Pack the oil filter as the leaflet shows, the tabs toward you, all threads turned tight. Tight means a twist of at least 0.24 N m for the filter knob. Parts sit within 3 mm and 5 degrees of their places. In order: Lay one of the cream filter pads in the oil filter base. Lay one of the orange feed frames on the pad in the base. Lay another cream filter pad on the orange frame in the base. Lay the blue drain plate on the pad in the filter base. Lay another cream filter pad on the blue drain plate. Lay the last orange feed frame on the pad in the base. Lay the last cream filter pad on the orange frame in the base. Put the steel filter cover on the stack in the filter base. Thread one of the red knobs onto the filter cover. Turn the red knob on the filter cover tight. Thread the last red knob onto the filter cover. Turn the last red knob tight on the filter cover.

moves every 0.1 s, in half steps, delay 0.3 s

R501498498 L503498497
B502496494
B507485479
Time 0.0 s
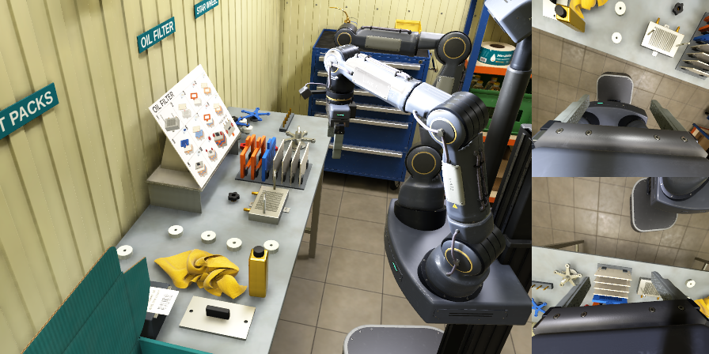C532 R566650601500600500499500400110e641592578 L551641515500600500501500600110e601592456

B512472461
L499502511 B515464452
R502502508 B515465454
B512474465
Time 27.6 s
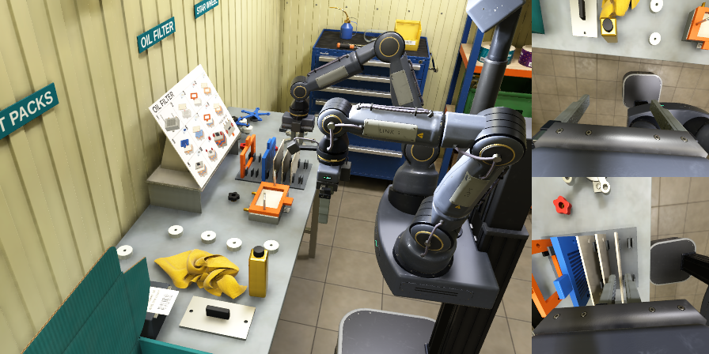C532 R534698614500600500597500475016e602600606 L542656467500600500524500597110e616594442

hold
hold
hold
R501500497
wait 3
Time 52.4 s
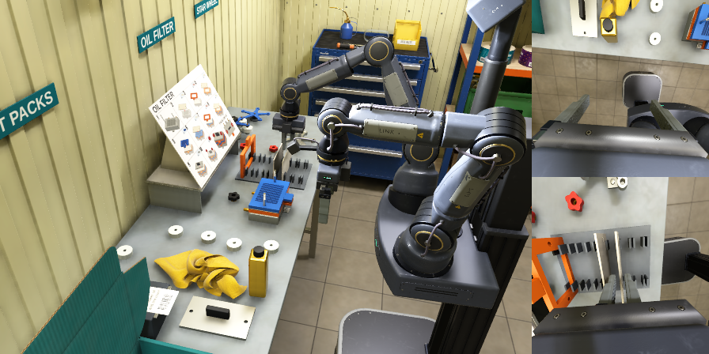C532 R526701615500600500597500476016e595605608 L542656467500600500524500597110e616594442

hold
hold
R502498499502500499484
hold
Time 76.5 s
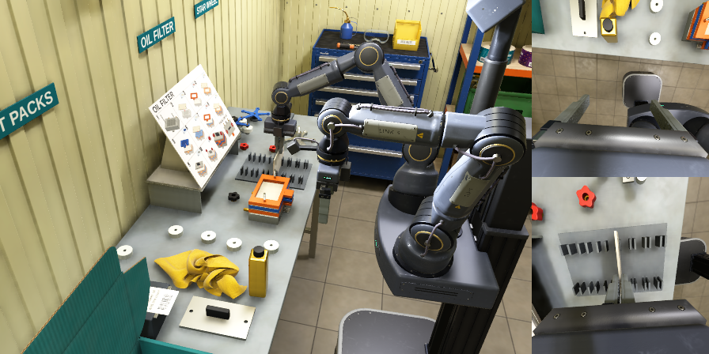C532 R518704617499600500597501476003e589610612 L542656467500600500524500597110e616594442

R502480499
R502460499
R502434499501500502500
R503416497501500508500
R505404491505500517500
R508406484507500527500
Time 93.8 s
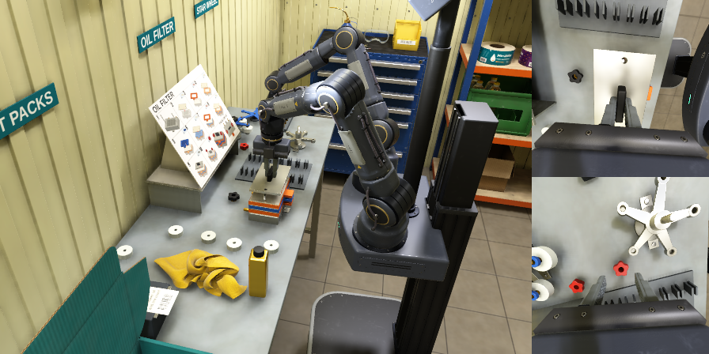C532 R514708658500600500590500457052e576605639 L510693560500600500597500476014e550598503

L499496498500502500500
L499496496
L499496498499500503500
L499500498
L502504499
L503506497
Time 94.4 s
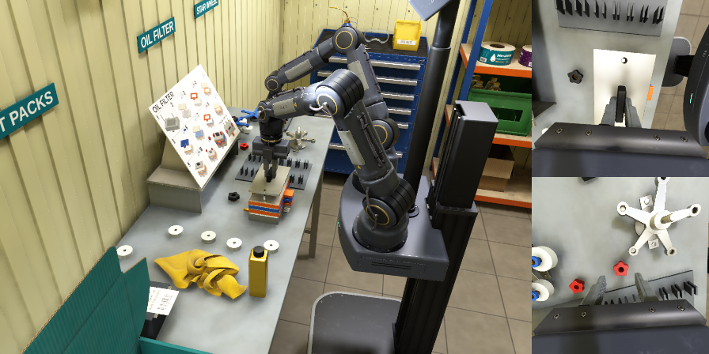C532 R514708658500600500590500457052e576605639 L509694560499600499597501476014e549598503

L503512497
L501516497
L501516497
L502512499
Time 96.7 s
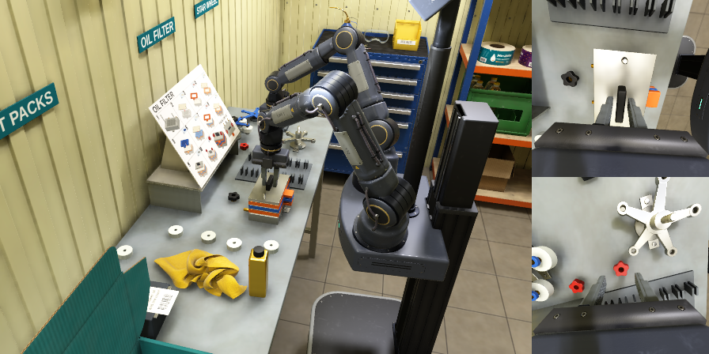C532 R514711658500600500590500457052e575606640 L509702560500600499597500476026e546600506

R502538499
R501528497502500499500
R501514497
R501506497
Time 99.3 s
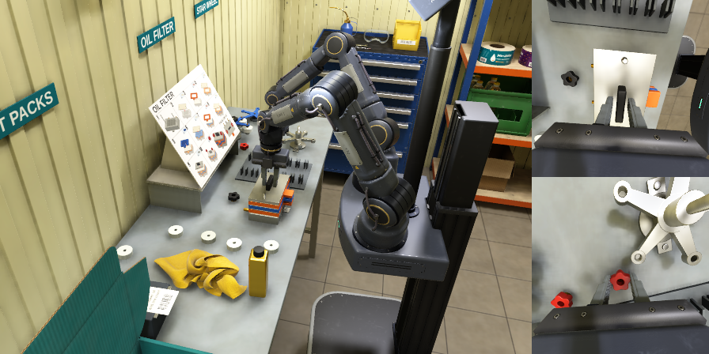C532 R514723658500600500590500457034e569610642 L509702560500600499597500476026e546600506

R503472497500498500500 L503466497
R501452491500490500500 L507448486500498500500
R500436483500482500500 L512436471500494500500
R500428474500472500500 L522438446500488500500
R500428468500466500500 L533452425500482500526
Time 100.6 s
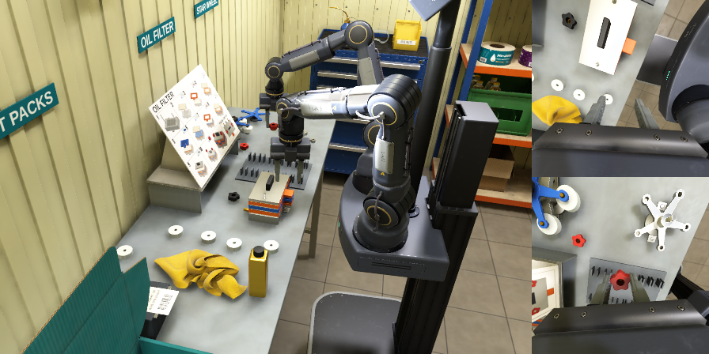C532 R512688643500600500599500511034e585599634 L525675524499600500600501506052e580592473

R497496428500464500500 L537458410498478501500
R496498424500464500500 L540456411497478499500
R493498423500462500500 L535460420499480498500e563528469
R495500422500462500500 L528468431499482498500
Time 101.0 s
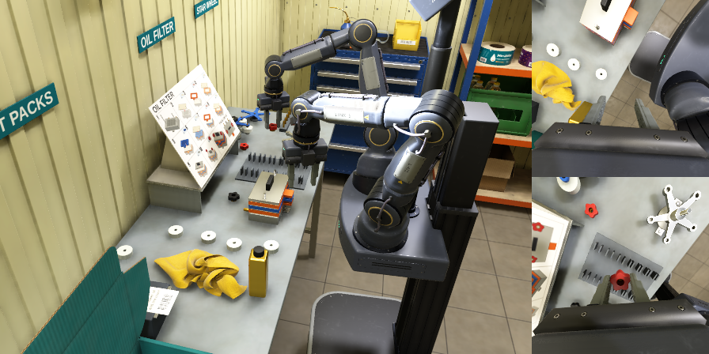C532 R512685628500600501592500538034e585598632 L533666504499600500597501522052e599596462

R496500424498464501500 L520478453497488499500
R496498424498464501500 L513486473498494501500
R496498426500464500500 L506492487
R496500424500464500500
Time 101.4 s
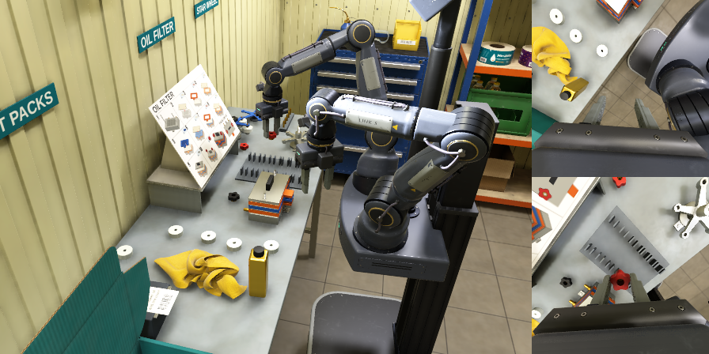C532 R510685611500600501578500563034e581598630 L539659490500600500594500535052e610601457

R496500424500464500500
R496500424499462498500
R497498426500464500500
R496498424498464501500
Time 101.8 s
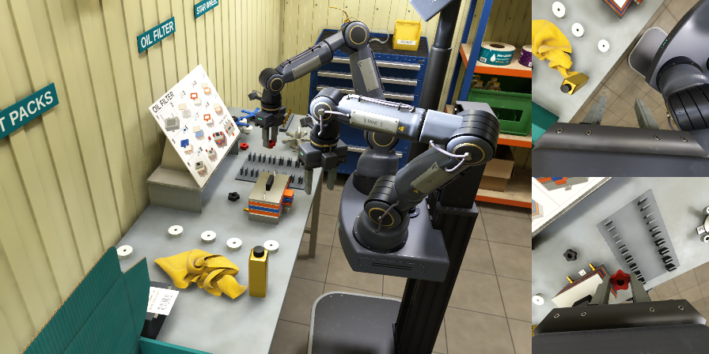C532 R509685594500600501557499582034e574599627 L540658488500600500593500536052e612602456

R496498424498462501500
R496498424500462500500
R497500426500464500500
R496500424498464501500
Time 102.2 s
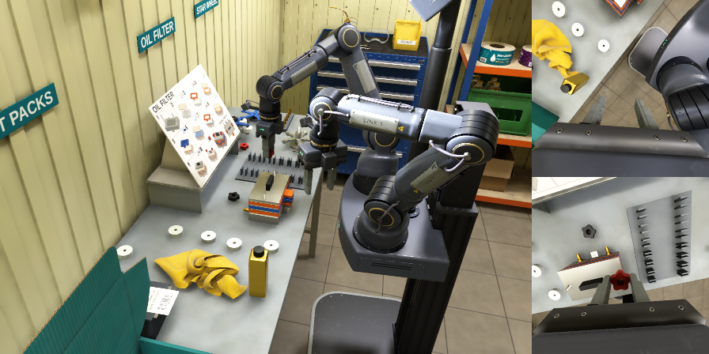C532 R507685575500600500528499596034e566601623 L540658488500600500593500536052e611602456

R497502426498464501500
R497506428500464500500
R497512428500464500500
R496516431500464500500
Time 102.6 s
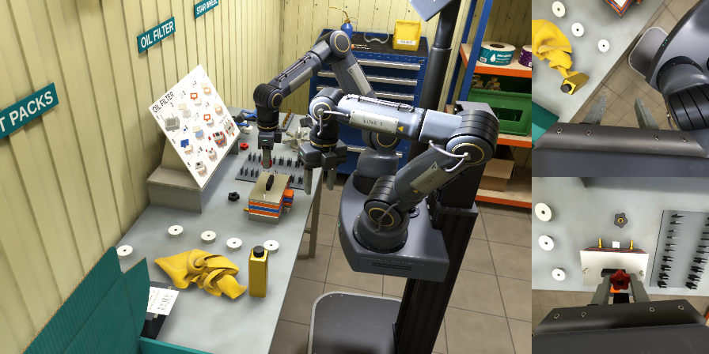C532 R506686559500600500500500600034e558605616 L540658488500600500593500536052e611602456

R498522441498468501500
R499526455498476501500
R500524474498486501500
R501518491
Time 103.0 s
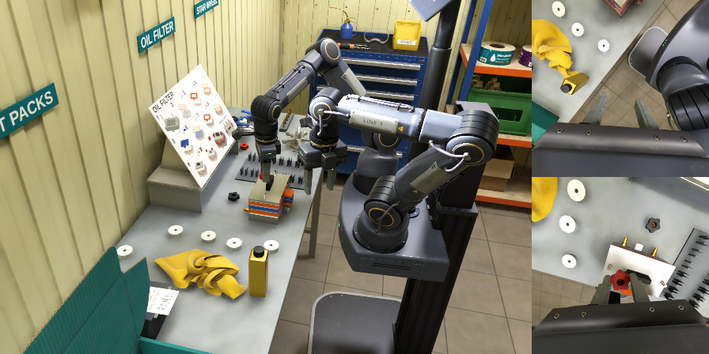C532 R505690544500600500475500597034e549610607 L540658488500600500593500536052e611602456

R502510499501498502500
hold
R503498501500500500500
hold
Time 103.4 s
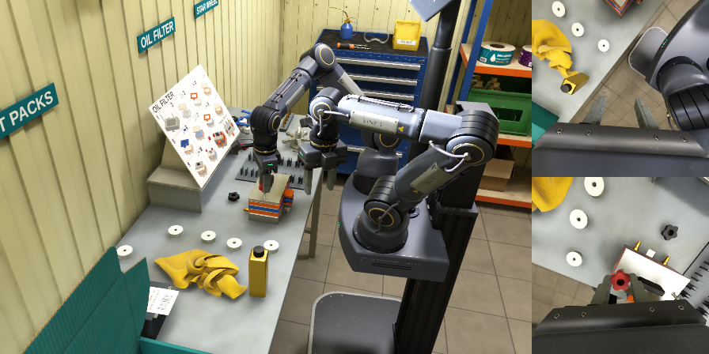C532 R505694542500600500471500596034e546612605 L540658488500600500593500536052e611602456

hold
hold
R501498504 L503500503
R502498506 L504500505
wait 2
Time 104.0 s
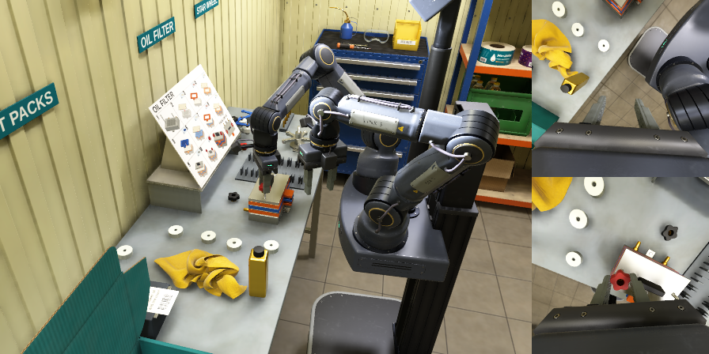C532 R505694542500600500471500596034e546612605 L540658488500600500593500536052e611602456

hold
R503500501
R503502501
R503502501
R503502501
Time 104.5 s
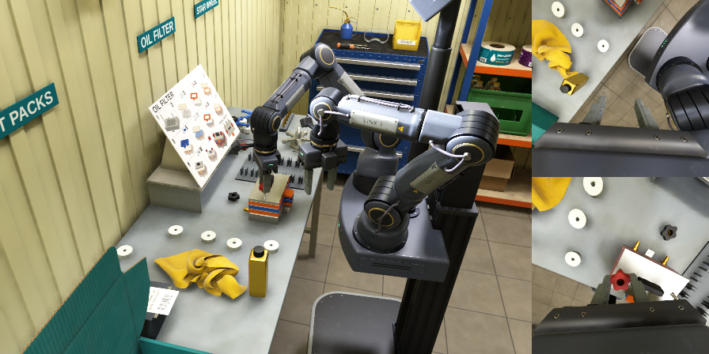C532 R505694542500600500471500596034e546612605 L540658488500600500593500536052e611602456

R503504501
R501506502
R501508502
R503508501
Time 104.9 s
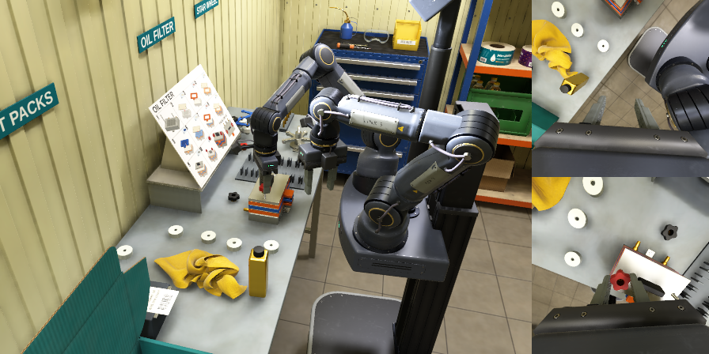C532 R505695542500600500471500596034e546612605 L540658488500600500593500536052e611602456

R503508501
R503508501
R503510501
R501510502
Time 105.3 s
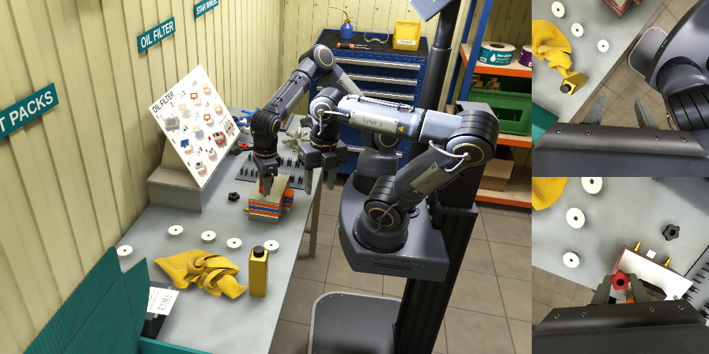C532 R505697542500600500471500596034e545613605 L540658488500600500593500536052e611602456

R501508502
R503508501
R503508501
R503508501
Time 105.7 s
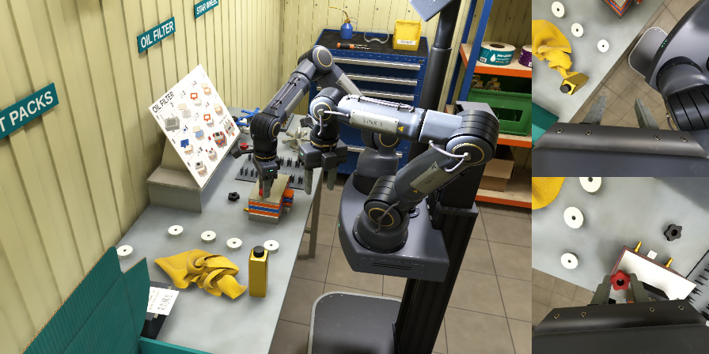C532 R505699542500600500471500596034e545613604 L540658488500600500593500536052e611602456

R503510501 L501498502
R503498501
L503500501
hold
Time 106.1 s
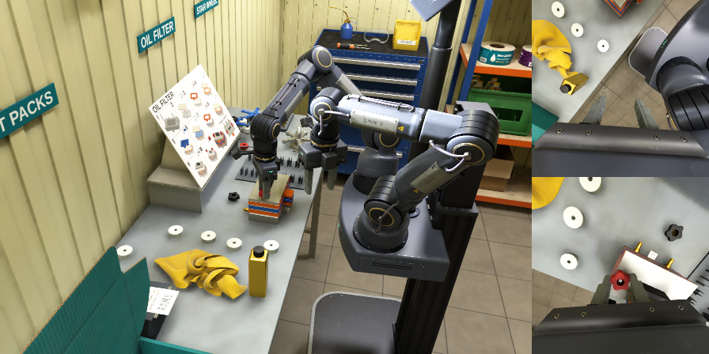C532 R505699542500600500471500596034e544614604 L540658488500600500593500536052e611602456

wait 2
L503498501
hold
R503498501501528502500
R503500501498572501500
R503500501498596501500
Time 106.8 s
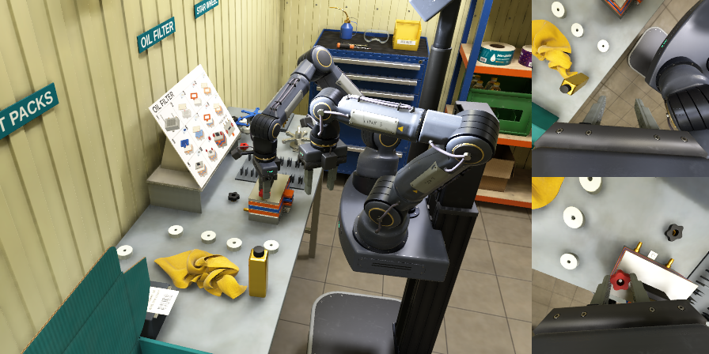C532 R505699542500600500471500596034e545614604 L540658488500600500593500536052e611602456

R503500501498606501500
R503500501498606501500
R503500501498606501500
R503500501498608501500
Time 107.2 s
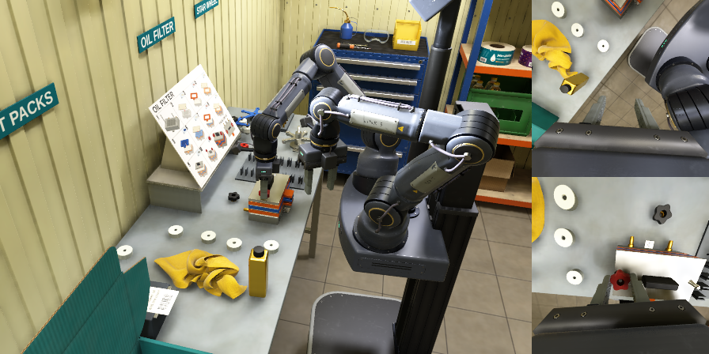C532 R505699543500600500535500594034e548610601 L540658488500600500593500536052e611602456

R503500501498604501500
R502500499498604501500
R502500499496608501500
R500500500496604501500
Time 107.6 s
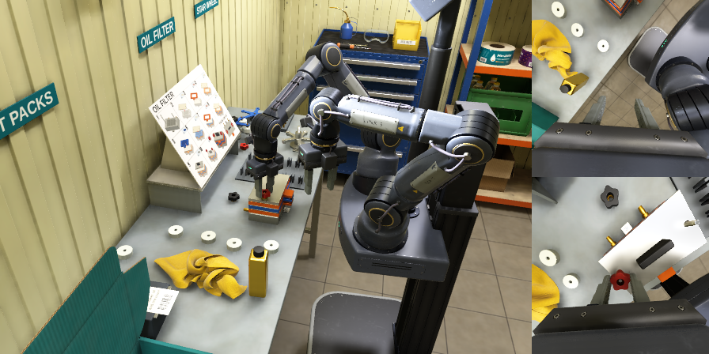C532 R505699543500600500592500540034e552607596 L540658488500600500593500536052e611602456

R500500500499604503500
R500500500499606503500
R500500500498606501500
R500500500499606503500
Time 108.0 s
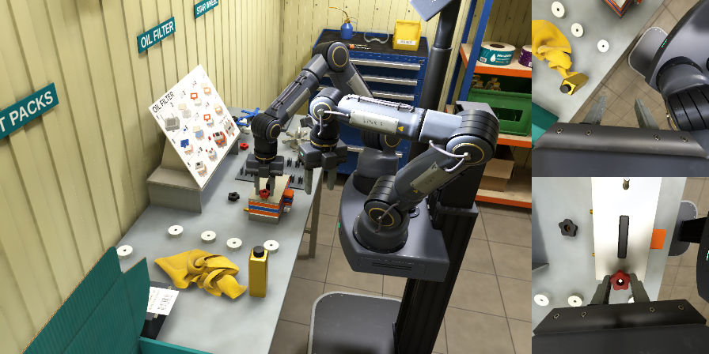C532 R505700543499600500592500462034e556604590 L540658488500600500593500536052e611602456

R500500500499608503500
R501500502498608501500
R501500502498606501500
R501500502499606503500
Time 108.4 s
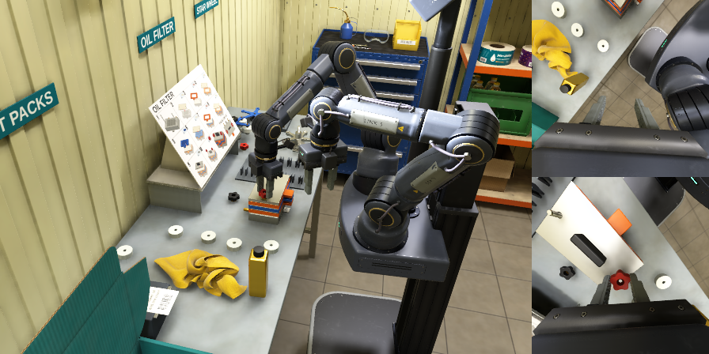C532 R505700543499600500545501411034e560602584 L540658488500600500593500536052e611602456

R501500502499604503500
R501500502498606501500
R501500502498608501500
R501500502499604503500e521500461
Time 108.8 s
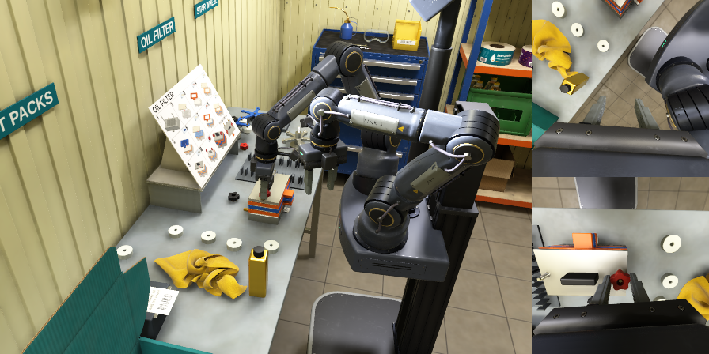C532 R505700542499600501467500406034e564601577 L540658488500600500593500536052e611602456

R501500502499606503500
R501500502499606503500
R501500502499606503500
R501500504497608503500
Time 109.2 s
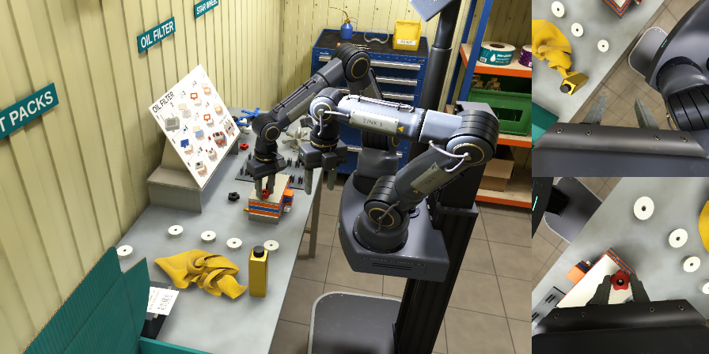C532 R505700542500600501405500468034e568602569 L540658488500600500593500536052e611602456

R501500504499606503500
R501500504499606503500
R501500504501606502510
R503500501500578500509
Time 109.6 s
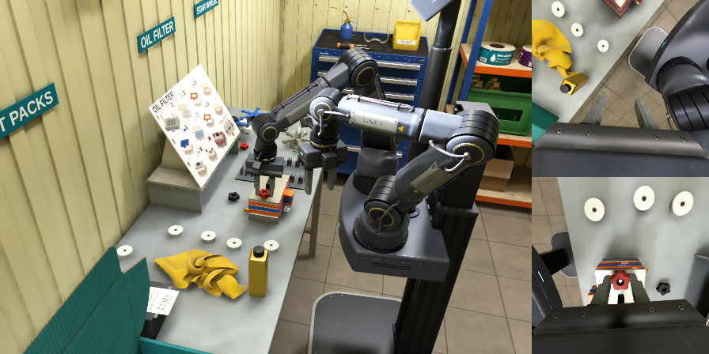C532 R505700542500600500407500537034e571603561 L540658488500600500593500536052e611602456

R503500501500534500500
hold
hold
hold
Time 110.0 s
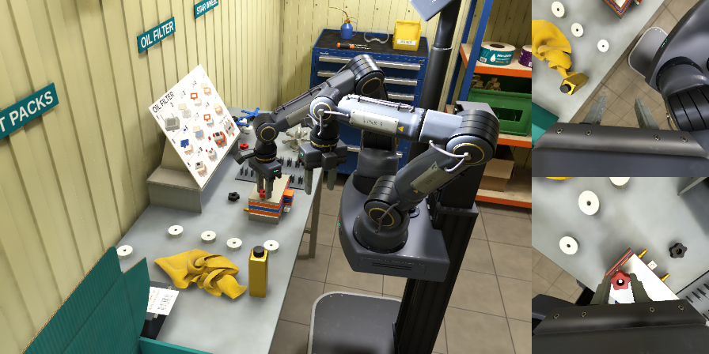C532 R505700542500600500449500586034e574606555 L540658488500600500593500536052e611602456

hold
hold
R501498502501454502500
R501498504501408502500
R503498503500394500500
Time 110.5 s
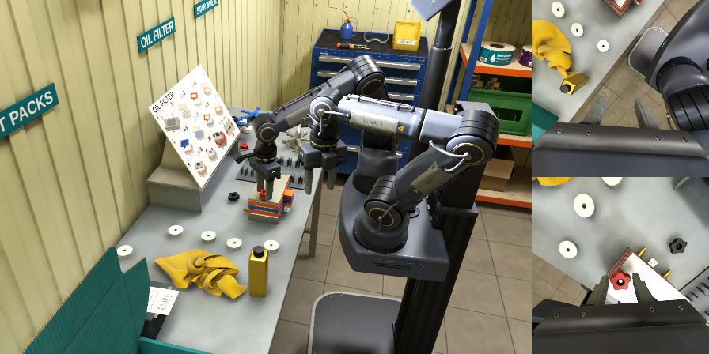C532 R505700542500600500449500586043e574606555 L540658488500600500593500536052e611602456

R503498501500394500500
R501498502500394500500
R501498502501394502500
R501498502501390502500
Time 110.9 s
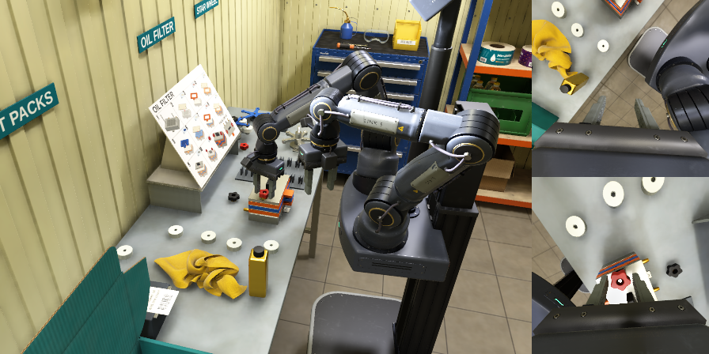C532 R505700542499600500407499537043e571603563 L540658488500600500593500536052e611602456

R503498501500392500500
R503500501500394500500e484498530
R501498502501392502500
R503498501503392501500
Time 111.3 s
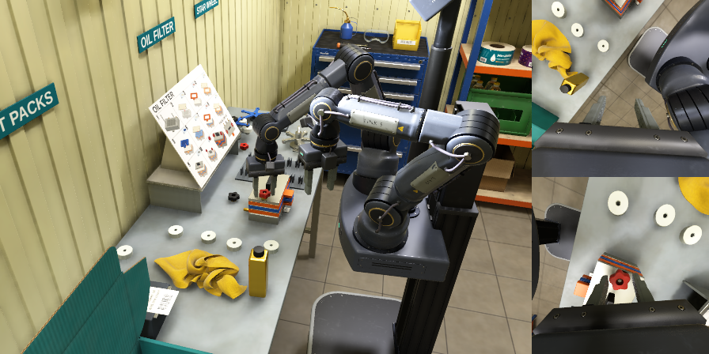C532 R505700542498600500409499458043e567601572 L540658488500600500593500536052e611602456

R503500501502394499500
R503500501500394500500
R501498504500394500500
R503498503501394502500
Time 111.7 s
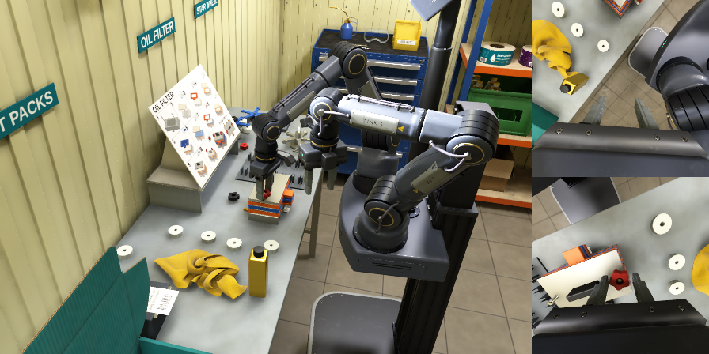C532 R505700542498600500469499405043e563601579 L540658488500600500593500536052e611602456

R503498501501392502500
R503498501503394501500
R503498501503390501500
R503500501502392499500
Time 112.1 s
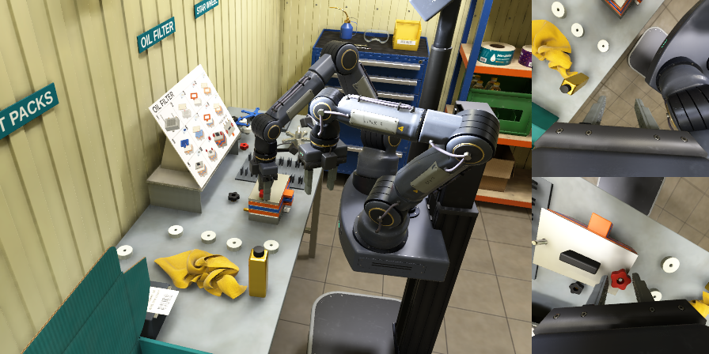C532 R505700542499600499557500418043e559602586 L540658488500600500593500536052e611602456

R503500501502394499500
R503498501501394502500
R503498501501390502500
R503500503501390502500
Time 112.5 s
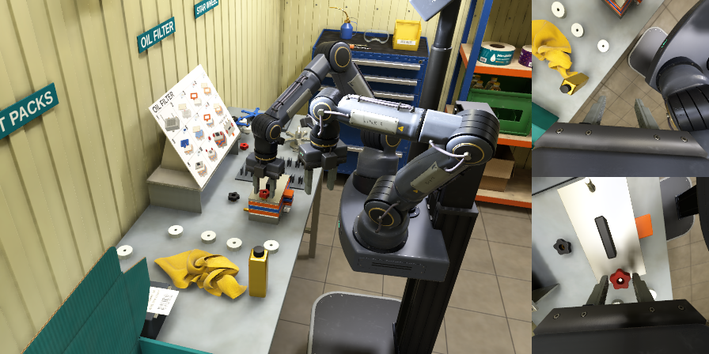C532 R505700542500600500599500485043e554605592 L540658488500600500593500536052e611602456

R501500504500394500500
R503498501502396499500
R503498501501392502500
R503498501501390502500
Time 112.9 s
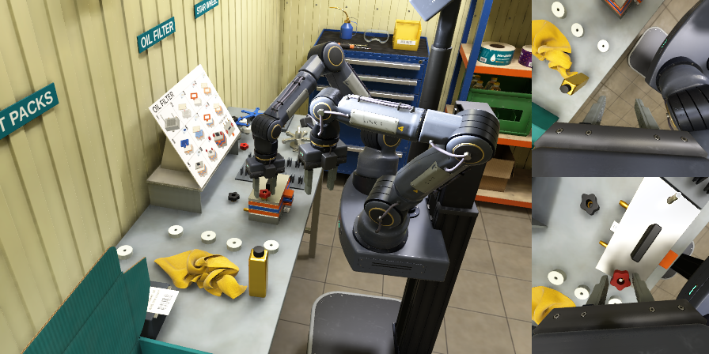C532 R505700542499600499578501563043e550608598 L540658488500600500593500536052e611602456

R503500501501392502500
R503500501501392502500
R503498501500400500500
R503498501502436499500
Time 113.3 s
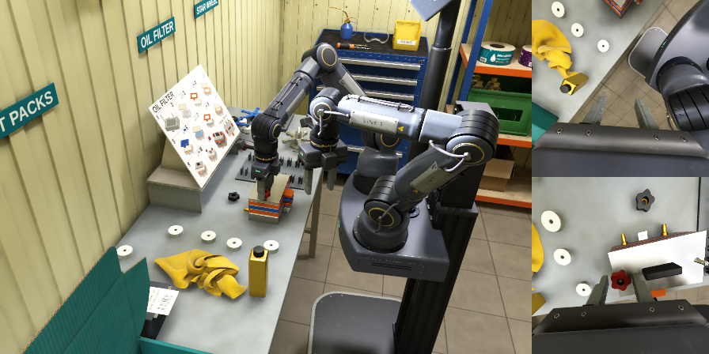C532 R505700542499600500517500599043e546612603 L540658488500600500593500536052e611602456

R501498502500478500500
hold
R503500501500500500481
R503500501
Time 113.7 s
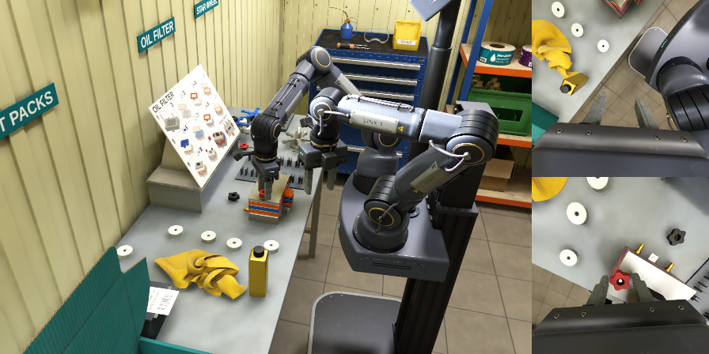C532 R505700542499600500460500592043e544615606 L540658488500600500593500536052e611602456

hold
hold
hold
hold
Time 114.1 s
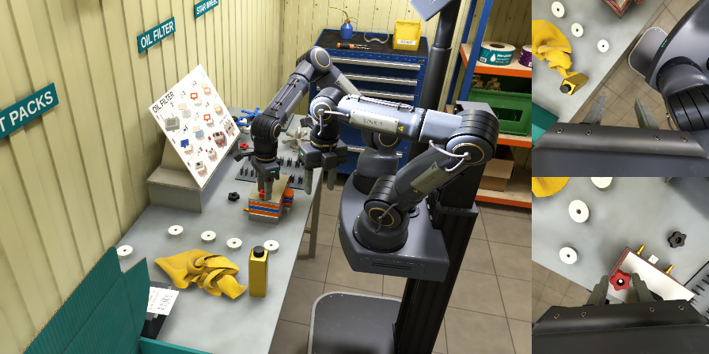C532 R505700542499600500459500591042e544615606 L540658488500600500593500536052e611602456

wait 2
R503498501500548500500
R503498501498594501500
R503498501498610501500
R503498501498610501500
